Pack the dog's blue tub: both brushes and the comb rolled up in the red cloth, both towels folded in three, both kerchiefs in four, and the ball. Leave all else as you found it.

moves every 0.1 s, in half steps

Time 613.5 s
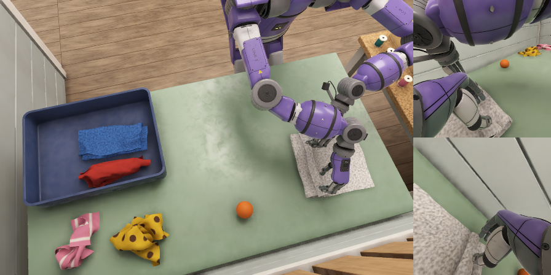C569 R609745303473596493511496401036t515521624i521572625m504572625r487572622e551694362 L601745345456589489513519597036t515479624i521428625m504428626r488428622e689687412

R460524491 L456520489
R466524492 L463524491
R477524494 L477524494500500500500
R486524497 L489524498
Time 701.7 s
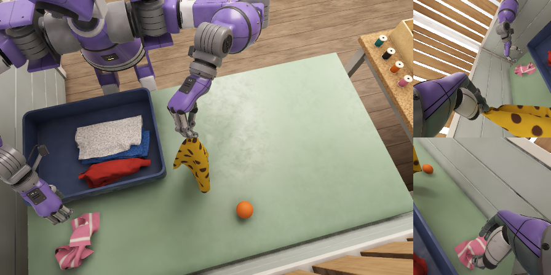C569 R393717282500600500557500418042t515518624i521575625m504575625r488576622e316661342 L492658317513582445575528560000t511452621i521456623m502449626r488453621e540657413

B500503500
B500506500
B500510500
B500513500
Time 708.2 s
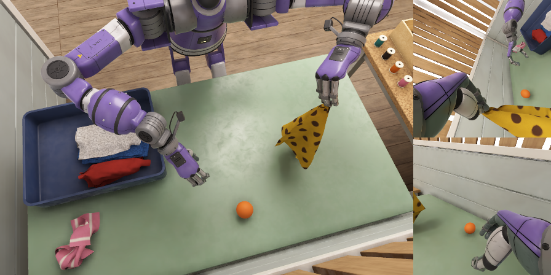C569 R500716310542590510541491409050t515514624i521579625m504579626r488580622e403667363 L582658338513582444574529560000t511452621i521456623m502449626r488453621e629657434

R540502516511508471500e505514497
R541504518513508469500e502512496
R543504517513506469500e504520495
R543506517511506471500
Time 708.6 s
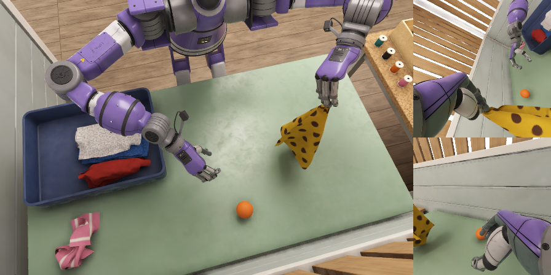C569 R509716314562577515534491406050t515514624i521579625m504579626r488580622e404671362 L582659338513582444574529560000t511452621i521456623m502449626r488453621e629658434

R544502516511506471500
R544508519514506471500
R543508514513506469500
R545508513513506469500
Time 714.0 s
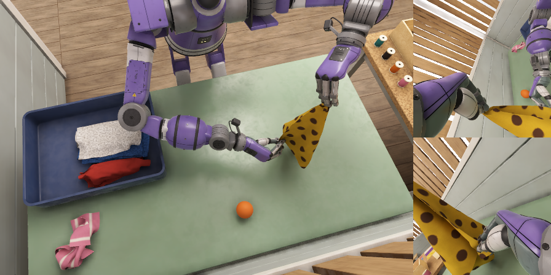C569 R569725334586526544545499411000t513542625i521549625m502550626r488547622e445707351 L582658338513582444574529560000t511452621i521456623m502449626r488453621e629658434

R501500502
hold
hold
hold
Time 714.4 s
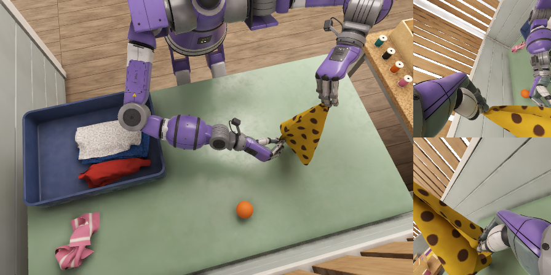C569 R569725334586526544545499411000t513542625i521549625m502550626r488547622e445707351 L582658338513582444574529560000t511452621i521456623m502449626r488453621e629658434

R503500501
hold
hold
hold
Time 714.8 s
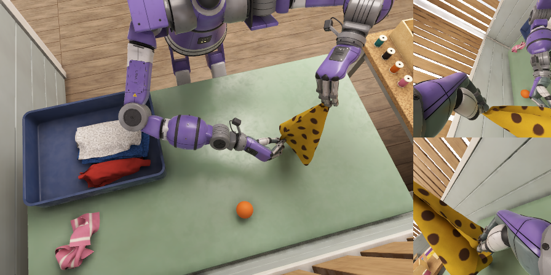C569 R570725334586526544545499411000t513542625i521549625m502550626r488547622e445707351 L582658338513582444574529560000t511452621i521456623m502449626r488453621e629658434

hold
hold
hold
hold
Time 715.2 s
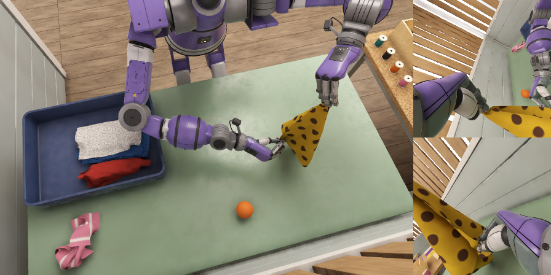C569 R570725334586526544545500411000t513542625i521549625m502550626r488547622e445707351 L582658338513582444574529560000t511452621i521456623m502449626r488453621e629658434

hold
hold
hold
hold
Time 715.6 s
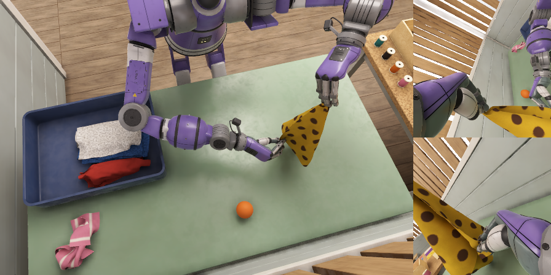C569 R570725334586526544545500411000t513542625i521549625m502550626r488547622e445707351 L582658338513582444574529560000t511452621i521456623m502449626r488453621e629658434

hold
hold
hold
hold
hold
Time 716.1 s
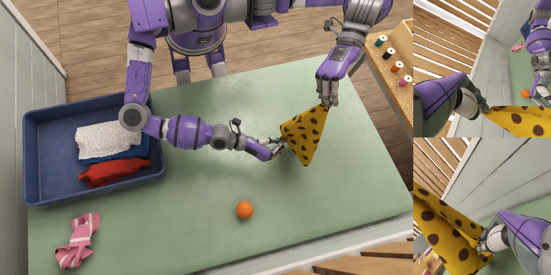C569 R570725334586526544545500411000t513542625i521549625m502550626r488547622e445707351 L582658338513582444574529560000t511452621i521456623m502449626r488453621e629658434

hold
hold
hold
hold
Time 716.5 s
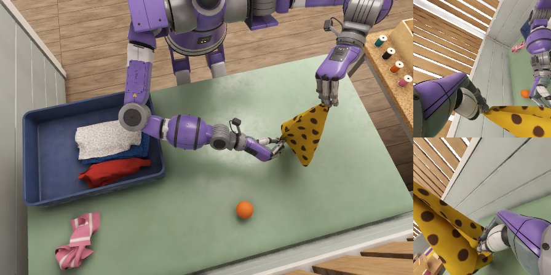C569 R570725334586526544545500411000t513542625i521549625m502550626r488547622e445707351 L582658338513582444574529560000t511452621i521456623m502449626r488453621e629658434

hold
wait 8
R485492503497500507500e483480492 L499500506503510498500
R467482505495502513500e467468491 L500498510507518493500
R460478505493504514500e461466492 L499498513509522492500
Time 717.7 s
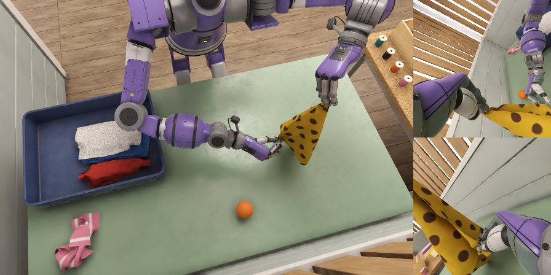C569 R566724335585531543545500411000t513542625i521549625m502550626r488547622e441704350 L582658339512583445579526556000t511452621i521456623m502449626r488453621e629657434

R462476504495504513500e462466494 L499498513509524492500
R465478505495502513500 L501500512509522492500
R465476505493502512500 L501500512509522492500
R462476504493502514500 L500500510510522493500
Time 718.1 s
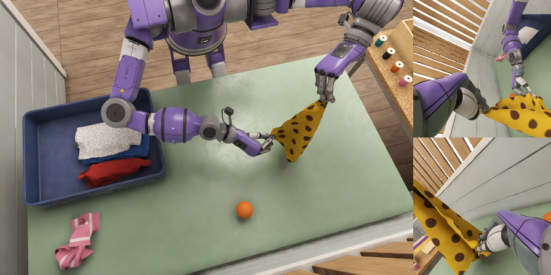C569 R558719336583541538542500409000t513542625i521550625m502550626r488547622e434697350 L582658342508586449589517542000t511452621i521456623m502449626r488453621e629656431

R463476506493502514500 L498498511508522494500
R463476506495502513500 L498498511508522494500
R465476505495504513500 L500500510508522494500
R463474503495504513500 L500502510508524494500
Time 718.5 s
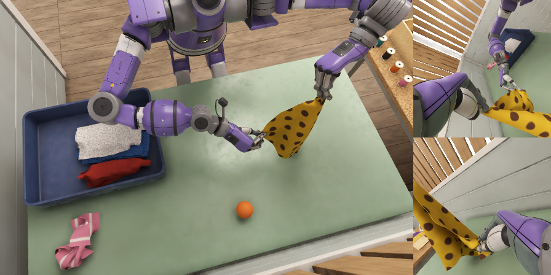C569 R549714336579551534539500408000t513543625i521550625m502550626r488547622e427689350 L581658344503589454596511527000t511452621i521456623m502449626r488453621e628655427

R465474505496502512500 L498504511508524494500
R465472505495502513500 L498506511507522496500
R465472505495504513500e478456503 L500508510507522496500
R465472505495504513500e475456505 L500510510508524494500
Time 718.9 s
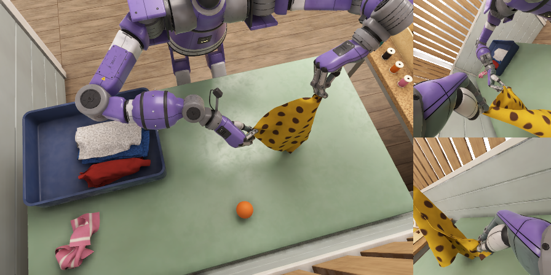C569 R541708337575560529537500407000t513543625i521550625m502550626r488547622e421680350 L581660347499591458599506510000t511452621i521456623m502449626r488453621e628655424

R465472505496504512500e478458507 L500514510509524496500
R466472504496504512500e477462508 L497516509509524496500
R467472505496502512500 L497518509509524496500
R467470505495502513500 L500518510509524496500
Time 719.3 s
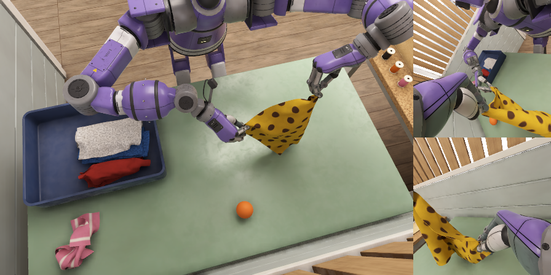C569 R534702338570567525534500406000t513543625i521550625m502550626r488547622e416672352 L580663349494593465600503492000t512452621i521456623m502449626r488453621e627655420

R469472504496504512500 L500518510508522494500t507478489
R472472505496504512500 L500520510508522494500e494494485
R473472506496504512500 L497520509508524497500t507480489
R473472506496504512500 L497518509508524497500i498512494
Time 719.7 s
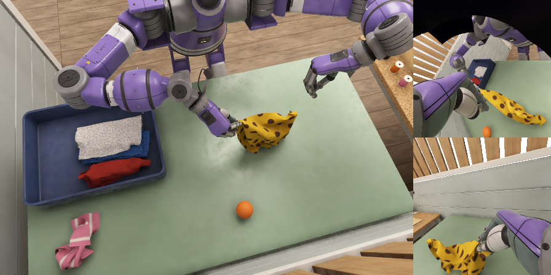C569 R527697339564574521531500405000t513543625i521550625m502550626r488547622e413666355 L580667352491596472597501475000t512451621i521456623m502450625r488453621e625655416

R475474505496504512500 L494518509508524497500
R475474505495504511500 L491518508508524497500i498511494r500496500
R476474507497504509500 L490518507506524498500
R477474508498504511500 L490518507506524498500
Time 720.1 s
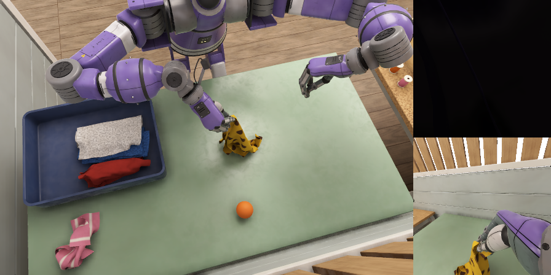C569 R521691341558579517528499404000t513543625i521550625m502550626r488547622e410661357 L578671354488597479591501458000t512450621i521456623m502450625r488450621e624656412

R478476507498502511500 L488520508506524498500t505487494i498506497m502506497
R480476506498502511500 L486520507506524498500t503495498i500501500m502504498
R480476506498504511500 L485520506506524498500t502504501i501497502m501501500
R483476507497504509500 L485520506507524500500t502506501i502496502
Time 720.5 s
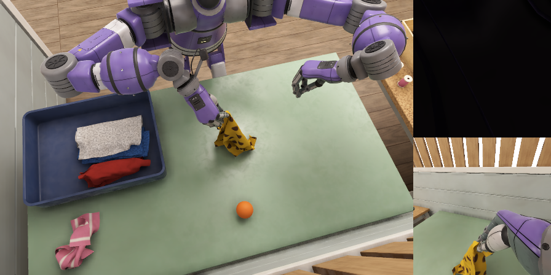C569 R516686342552584514525500403000t513543625i521550625m502550626r488547622e409656358 L575676356486598485581503442000t512451621i522454624m503449626r488449621e622657407

R483478507497504509500 L482520505507524500500t501506501i501497501m500501500e491502480
R484478508498502511500 L482522505506524501500t501504501i502497501e491502480
R486480507498502508500 L483520504504524499500t500504501e490502478
R492488503499502506500 L491512504504514499500i502495502
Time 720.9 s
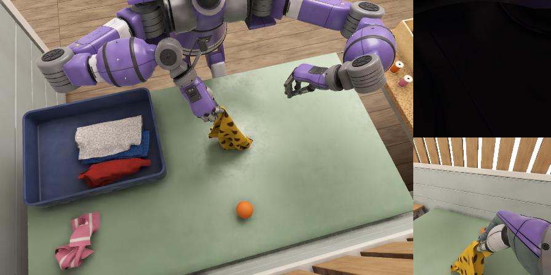C569 R512682344547588511523500403000t513543625i521550625m502550626r488547622e409653359 L571680357484598492569506428000t512453621i523454624m503450626r488449621e620658402

L496502501
L500500500500500500500t499504501m500499500
hold
R500500500 Lt499505500i502496501
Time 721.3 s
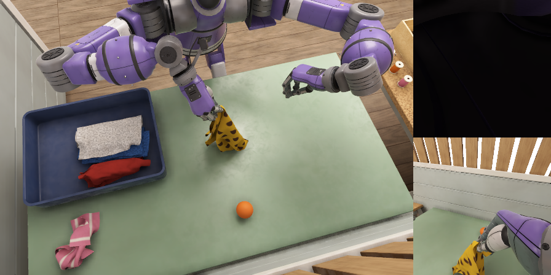C569 R512681344546588510523500403000t513543625i521550625m502550626r488547622e409652359 L571681357484599493568506427000t512453620i523453625m503449626r488449621e619658402

hold
hold
Lt499503501
hold
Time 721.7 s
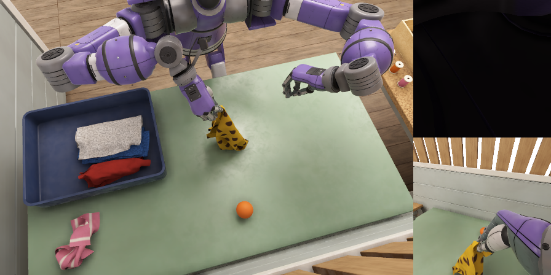C569 R512681344546588511523500403000t513543625i521550625m502550626r488547622e409652359 L571681357484598493568506427000t511456620i523454624m503449626r488449621e619658402

hold
hold
Lm500501500
hold
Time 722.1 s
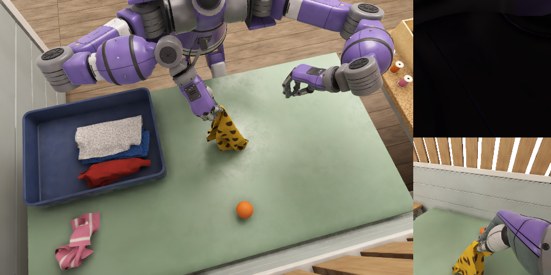C569 R512681344546588511523500403000t513543625i521550625m502550626r488547622e409652359 L571681357484598493568506427000t511456620i523454624m503448626r488449621e619658402

hold
Li501496502
Lt501501501
hold
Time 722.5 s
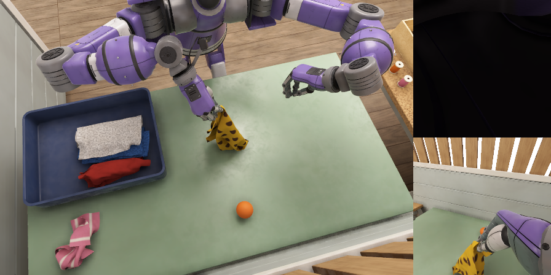C569 R512681344546588511523500403000t513543625i521550625m502550626r488547622e409652359 L571681357484599493568506427000t512457621i524451625m503449626r488449621e619658402

Lt500496499i499502499m501503498
Lt501485494i498509497m501506497
Lt502476488i497515493m501509495
Lt501484493i498509496m501507497
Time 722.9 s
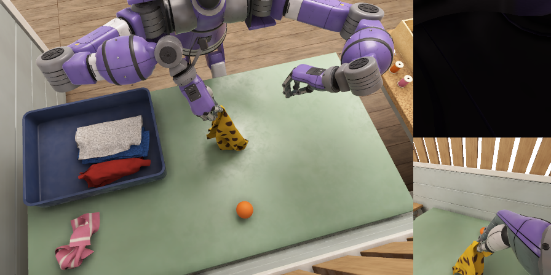C569 R512681344546588511523500403000t513543625i521550625m502550626r488547622e409652359 L571681357484598493568506427000t511453620i521454624m502449626r488449621e619658402

Lt501494497i501503499m501505498
Lt502502501i504497502m502503499
Lt499505501i500495502m501502499
hold
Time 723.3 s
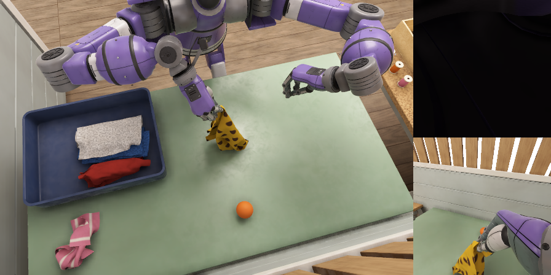C569 R512681344546588511523500403000t513543625i521550625m502550626r488547622e409652359 L571681357484599493568506427000t511454620i523453625m503448626r488449621e619658402

hold
hold
hold
hold
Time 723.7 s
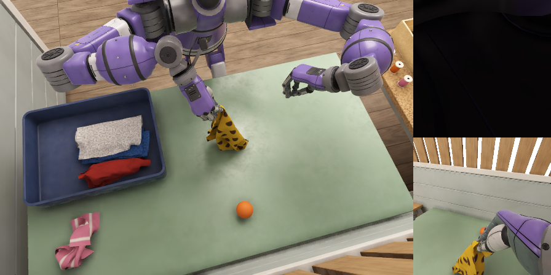C569 R512681344546588511523500403000t513543625i521550625m502550626r488547622e409652359 L571681357484599493568506427000t511456620i523450625m503449626r488449621e619658402

Li500501500
hold
hold
hold
Lm501502499
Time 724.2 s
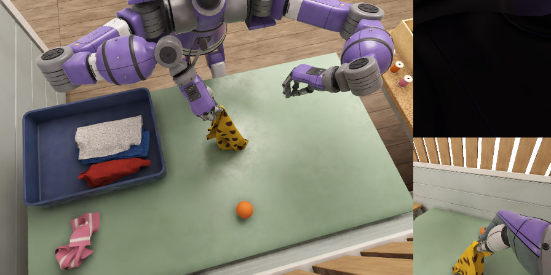C569 R512681344546588511523500403000t513543625i521550625m502550626r488547622e409652359 L571681357484599493568506427000t511456621i523451625m503449626r488449621e619658402

Li499501500
hold
hold
hold
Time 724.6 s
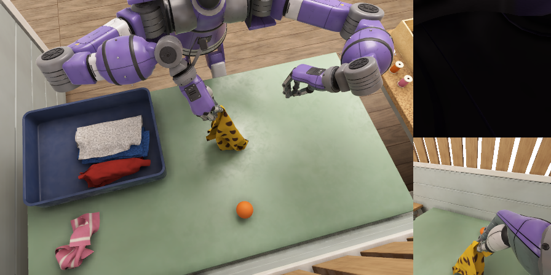C569 R512681344546588511523500403000t513543625i521550625m502550626r488547622e409652359 L571681357484599493568506427000t511456621i522452625m503449626r488449621e619658402

hold
hold
hold
R503496498500502500500 L507504496500486500500t499501501m500501499r500499500
R507494493500504500500e505488497 L512506492502472499500t499509502i501493502m499493500r499492501
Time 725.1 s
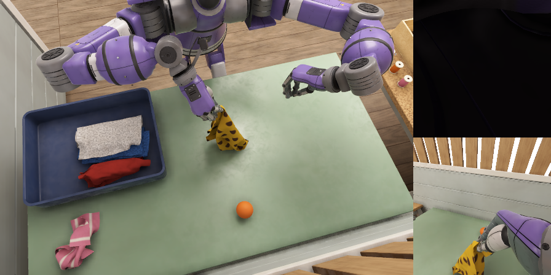C569 R512681344546588510523500403000t513543625i521550625m502550626r488547622e410652359 L571681357484599493569506428000t511457621i522452625m503449626r488449621e620658403

R509492492500506500500 L514508493503466498500t499520502i501482502m499484500r500484501
R507492493500506500500 L514508493503466498500t500524501i501474502m500483500r500482500
R507492493500506500500 L513508491502466499500t501517500i500481500m501485500
R508492490500506500500 L512508492503466501500t502508501i499490499m501490500r500491500
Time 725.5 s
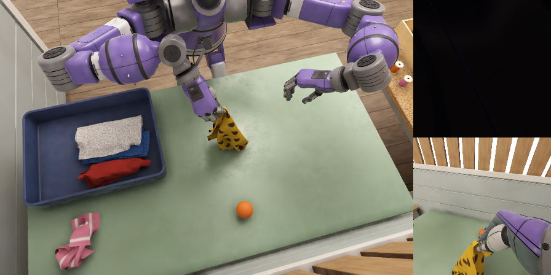C569 R514679341546588508518500402000t513543625i521550625m502550626r488547622e412649358 L574683355488599491587506450035t511479623i523429627m503431626r487430622e623660408

R509492492499506498500 L512508492503466501500t502502501r500495500
R509492492499506498500 L513508491503466501500i499499499
R509492492500506500500 L514508493503466501500t502499500
R509490492500506500500 L514508493504466499500
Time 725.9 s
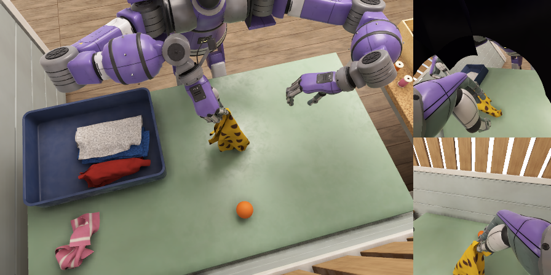C569 R516677339547588506514499401000t513543625i521550625m502550626r488547622e415648356 L577684353490599491596508475041t513481624i522426626m504425626r487425622e625661413

R509490492499506498500 L512508492503466501500e510498525
R509492492499508498500 L512510492503466501500e509496528
R507492493497508499500 L512510492503466501500t501500501
R507492493497508499500 L510510493503466501500i499499500
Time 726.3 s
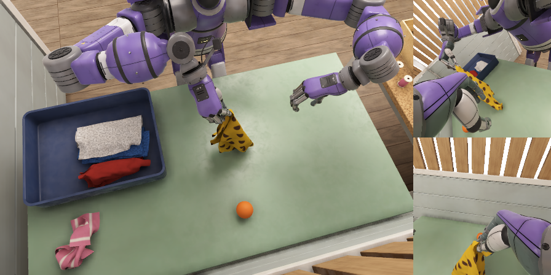C569 R518675338548588503508498400000t513543625i521550625m502550626r488547622e418646355 L580686351492599492600508500040t514481624i522426626m504425626r487425622e627661419

R509492492499508498500 L510510493504466502500
R509492492499506498500 L510510493504466502500m500500499
R509490492497506499500 L507512493504466502500
R509490492497508499500 L506512494504466502500
